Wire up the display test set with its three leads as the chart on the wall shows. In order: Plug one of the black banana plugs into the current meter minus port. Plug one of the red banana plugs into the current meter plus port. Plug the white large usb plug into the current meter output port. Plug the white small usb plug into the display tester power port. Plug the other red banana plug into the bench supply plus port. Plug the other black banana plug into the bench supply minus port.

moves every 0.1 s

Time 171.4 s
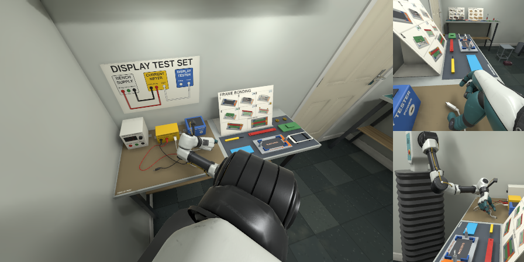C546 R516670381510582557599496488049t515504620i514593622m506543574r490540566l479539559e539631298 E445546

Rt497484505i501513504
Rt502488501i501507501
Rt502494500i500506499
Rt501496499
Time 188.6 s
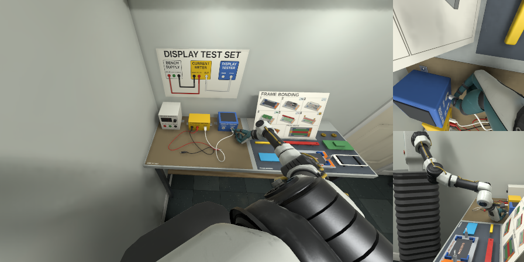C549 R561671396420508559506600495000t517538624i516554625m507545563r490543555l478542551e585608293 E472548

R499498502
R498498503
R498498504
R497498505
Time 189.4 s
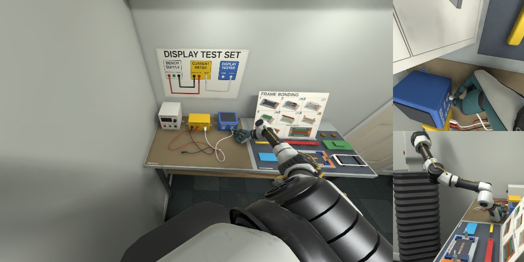C548 R560672397420508559506600494000t515539624i516554625m507545563r490543555l478542551e583609295 E472548

hold
Rt510535481
hold
hold
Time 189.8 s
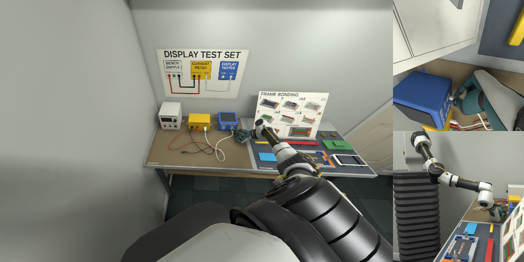C548 R561672397420508559506600494000t514539624i516554625m507545563r490543555l478542551e582609296 E472548

R497496506
R497495507
R497494507
R497494508
hold
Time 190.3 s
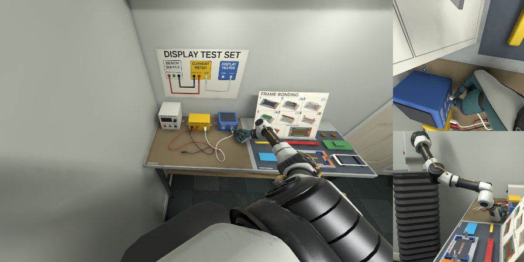C548 R560672397420508559506600494000t515539624i516554625m507545563r490543555l478542551e582609296 E472548

R497495509
Rt506536480
R496494509
hold
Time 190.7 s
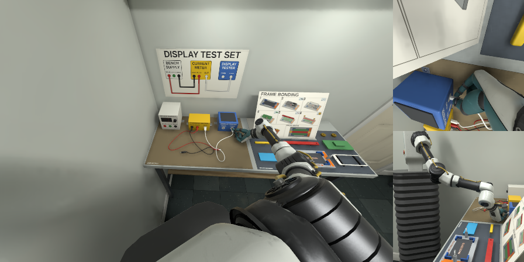C548 R561672398420508559506600494000t513540624i516554625m507545563r490543555l478542551e582609297 E472548

hold
hold
R497495503
R498496501
R498496499
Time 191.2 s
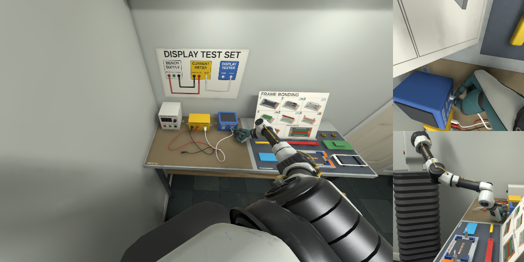C549 R560671398420508559506600494000t514540624i516555625m507545563r490543555l478542551e582609296 E472548

R499497498
R499497498
hold
hold
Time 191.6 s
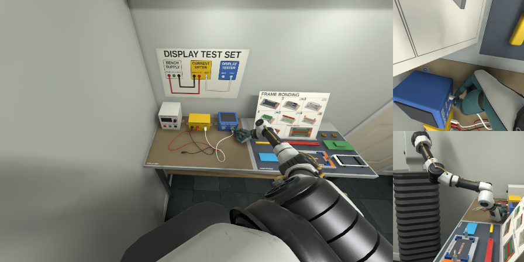C549 R561671397420508559506600495000t515540624i516555625m507545563r490543555l478542551e584608294 E472548

R499497498
R499497497
hold
hold
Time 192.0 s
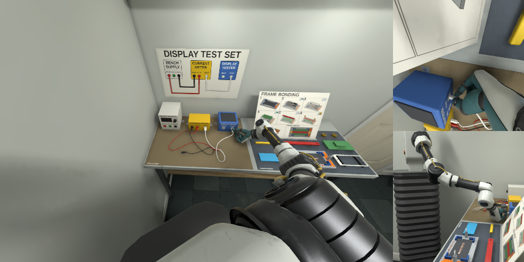C549 R561671396420508559506600495000t515539624i516555625m507545563r490543555l478542551e584608293 E472548

hold
R499497498t502519492i504480491
R499497499t499500500i500499500
R499497499500500499500t500498500i500502500
R499497499500500498500t500496500i500504500
